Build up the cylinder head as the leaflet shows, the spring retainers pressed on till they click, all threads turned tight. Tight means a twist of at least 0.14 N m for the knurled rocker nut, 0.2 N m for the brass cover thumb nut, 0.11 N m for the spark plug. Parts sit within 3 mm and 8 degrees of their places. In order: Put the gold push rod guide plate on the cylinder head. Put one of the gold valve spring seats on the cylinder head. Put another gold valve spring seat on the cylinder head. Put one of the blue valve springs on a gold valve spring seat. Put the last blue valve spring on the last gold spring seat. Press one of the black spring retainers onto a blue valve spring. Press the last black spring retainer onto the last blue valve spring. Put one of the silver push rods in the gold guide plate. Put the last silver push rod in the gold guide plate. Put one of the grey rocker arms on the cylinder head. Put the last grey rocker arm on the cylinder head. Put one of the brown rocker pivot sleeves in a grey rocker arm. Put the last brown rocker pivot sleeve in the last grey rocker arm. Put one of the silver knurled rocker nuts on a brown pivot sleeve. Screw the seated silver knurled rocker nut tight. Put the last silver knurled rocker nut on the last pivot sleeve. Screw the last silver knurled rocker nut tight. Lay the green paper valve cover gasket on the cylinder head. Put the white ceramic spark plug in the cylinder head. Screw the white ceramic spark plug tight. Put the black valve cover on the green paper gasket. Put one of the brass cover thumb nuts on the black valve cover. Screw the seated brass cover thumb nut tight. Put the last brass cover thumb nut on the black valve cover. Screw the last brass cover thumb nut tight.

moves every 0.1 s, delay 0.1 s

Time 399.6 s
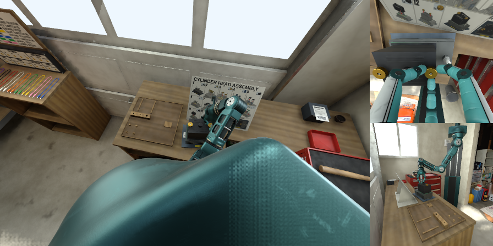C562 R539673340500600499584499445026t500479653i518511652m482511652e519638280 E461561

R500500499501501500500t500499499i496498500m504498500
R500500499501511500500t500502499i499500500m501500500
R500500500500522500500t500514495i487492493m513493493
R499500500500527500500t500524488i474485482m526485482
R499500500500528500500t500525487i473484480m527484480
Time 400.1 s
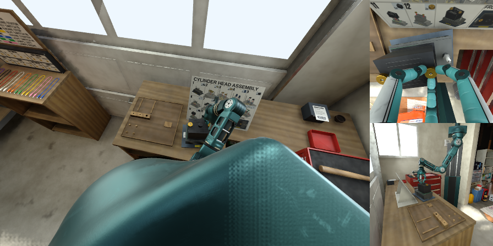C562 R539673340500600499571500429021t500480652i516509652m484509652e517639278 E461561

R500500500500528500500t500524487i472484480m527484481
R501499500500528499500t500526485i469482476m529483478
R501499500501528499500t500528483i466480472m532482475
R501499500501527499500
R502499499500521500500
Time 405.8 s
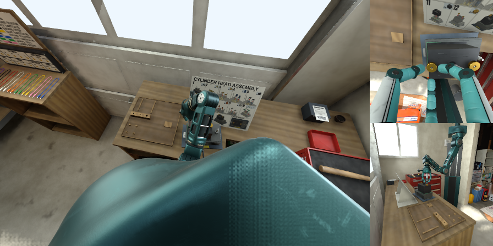C562 R511666342500600500582500443033t500475652i522513652m479512652e507641278 E461561

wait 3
R499500499
hold
hold
R500501500
R501507499
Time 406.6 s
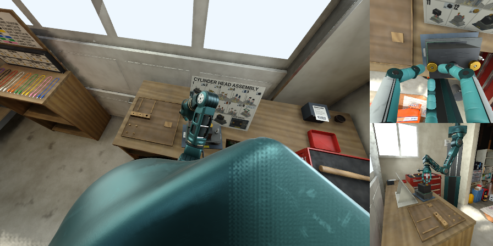C562 R510666342500600500582500443033t500475652i522513652m479512652e507641278 E461561

R502514498
R502517498
R501515499
R500509500
R499503500500500500500
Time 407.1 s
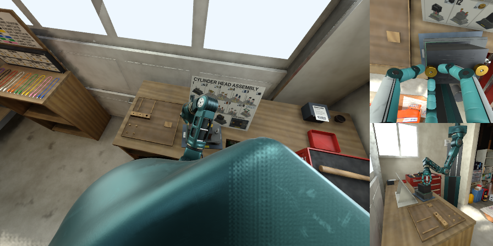C562 R511672342500600500582500443033t500475652i522513652m479512652e506643275 E461561

hold
R500500500
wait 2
Rt500504500i496498500m504498500
R500500500
Rt500504500i496498500m504498500
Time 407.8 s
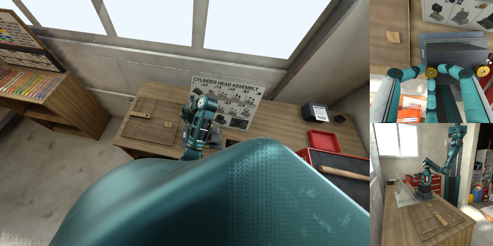C562 R511673342500600500582500443030t500477652i521512652m480511652e506643275 E461561

Rt500504500i496498500m504498500
Rt500499500i496498500m504498500
R500500500500501500500t500499500i496498500m501500500
R500500500500510500500t500506497i493496496m507496496
R500501500500519500500t500518492i480488487m521488487
R500500500500524500500t500527486i470483477m531482477
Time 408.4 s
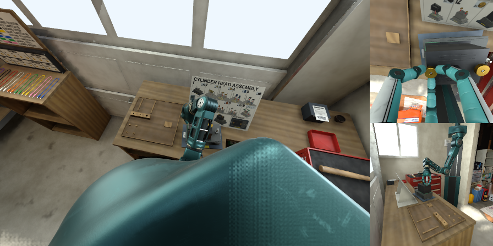C562 R511673342500600500579500439023t500479652i516509653m483510653e505643274 E461561

R500500500500525500500t500526485i470483477m531482476
R501500500501526500500t500528484i467481474m533481474
R501499499501526500500i466480473
R501499498500526500500t500526484i467481474
R500500498500526500500
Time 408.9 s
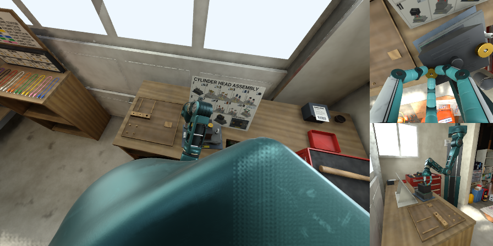C562 R511673342500600500549500413019t500482651i516509652m485509652e503645269 E461561

R499500498500526499500
R498499498500524499500
R498499498500516500500
Rt500527484i469483476m535481472
Ri470484478m533482474
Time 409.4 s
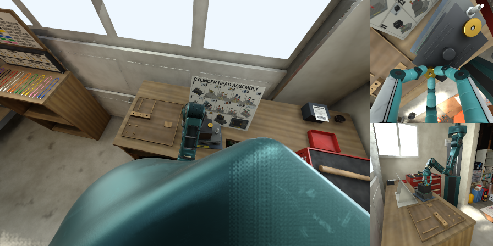C561 R511673342500600500508500400018t500480652i513508650m486508652e500646267 E461561

hold
hold
Rt500516493i484491491m518490489
Rt500501500i499500500m501500500
Rt500499500i501500500m499500500
Rt500499500i501501500m499501500
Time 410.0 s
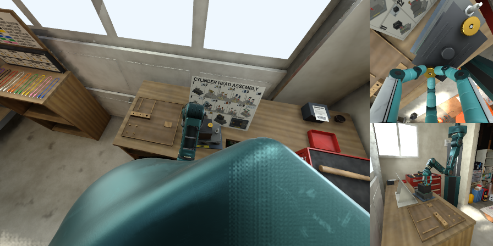C561 R511673342500600500507500400021t500479652i514508651m485509652e500646267 E461561

Rt500498499i501501499m499501499
Rt500498499i501501499m499501499
hold
hold
R500496500t500501500
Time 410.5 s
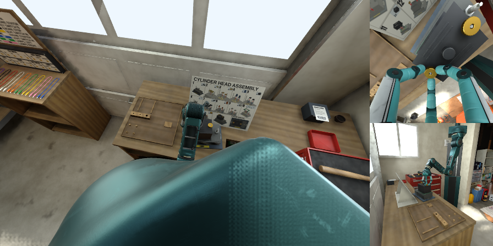C562 R511673342500600500506500400026t500476651i517510651m482510652e500646267 E461561

R500487500500499500500
R494479500500494500500
R484476500500486500500t500500501i502501501m497502501
R471474502499481500500t500499501i503502502
R461471504499480500500i504502502
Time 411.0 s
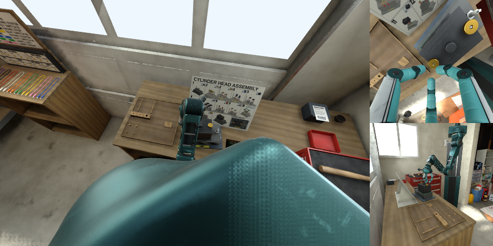C562 R508665342500600501516501401026t500477652i517510651m482510652e500645270 E461561

R453472508500483500500t500499500m498501500
R447478512500486500500t500499500
R445489514499490501500i501501500
R447501515499494501500
R458511512
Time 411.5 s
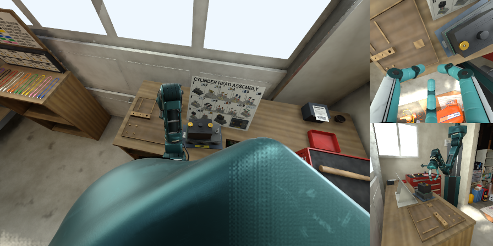C562 R481654347500600499544499410032t500475652i521512652m479512652e493640282 E461561

R475517507501501500500
R489515503501502500500
R497508501
hold
hold
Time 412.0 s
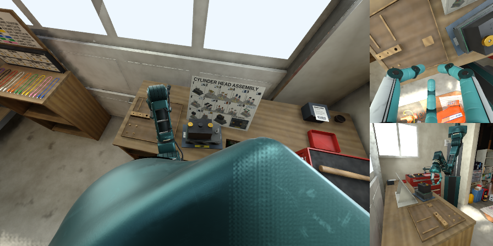C562 R471659350501600500543500410032t500475652i521512652m479512652e488640282 E461561

hold
hold
hold
hold
hold
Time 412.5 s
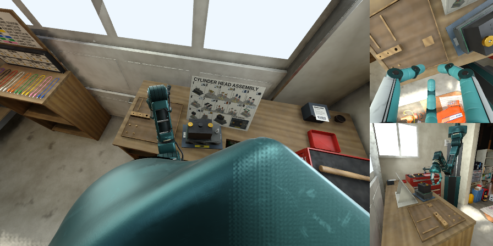C562 R471660350500600500543500410032t500475652i521512652m479512652e488640281 E461561

hold
hold
hold
hold
hold
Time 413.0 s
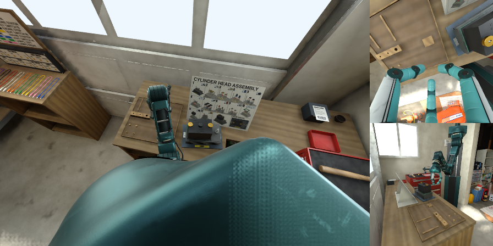C562 R471660350500600500543500410032t500475652i521512652m479512652e488640281 E461561

done
